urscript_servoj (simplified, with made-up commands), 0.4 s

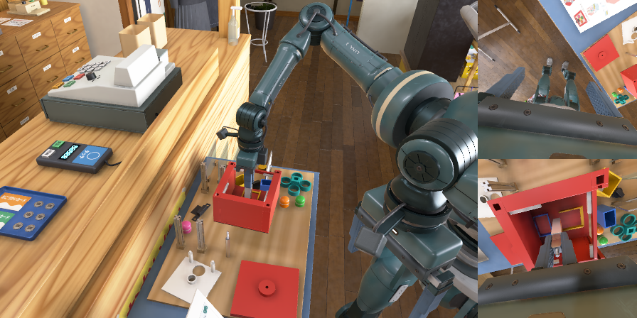R joints -26 118 0 115 -76 55 -112, 362 -405 210, 0 0 -100, -65 -76 0, 14. L joints 112 30 -82 99 -68 105 -106, 407 93 448, 0 0 -100, 0 -100 0, 110. Torso joints 489. Base. Camera 717 275 876, -34 -72 -61, -91 42 1
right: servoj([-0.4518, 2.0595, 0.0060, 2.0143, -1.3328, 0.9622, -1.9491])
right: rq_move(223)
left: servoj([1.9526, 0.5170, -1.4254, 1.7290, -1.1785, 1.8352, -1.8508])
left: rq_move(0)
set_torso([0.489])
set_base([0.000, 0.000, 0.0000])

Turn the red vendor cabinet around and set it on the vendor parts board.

right: servoj([-0.6072, 2.0500, 0.0488, 1.9973, -1.4084, 0.8634, -1.9475])
right: rq_move(255)
left: servoj([1.9527, 0.5223, -1.4244, 1.7355, -1.1776, 1.8344, -1.8491])
set_base([0.000, 0.000, -0.0002])
